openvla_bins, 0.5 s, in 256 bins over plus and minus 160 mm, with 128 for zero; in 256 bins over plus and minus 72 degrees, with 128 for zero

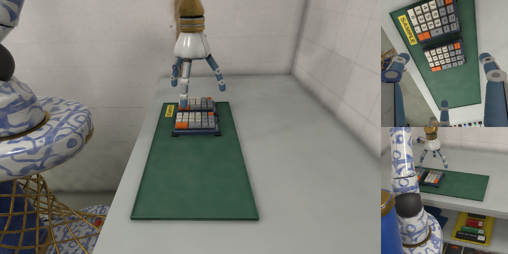R 8 -100 600, 3 85 53, 68 38 -63, 142, tips 0 -82 146, 71 41 147, -71 41 147. Base. Camera 372, -3 -84 -54

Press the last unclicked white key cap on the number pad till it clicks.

done
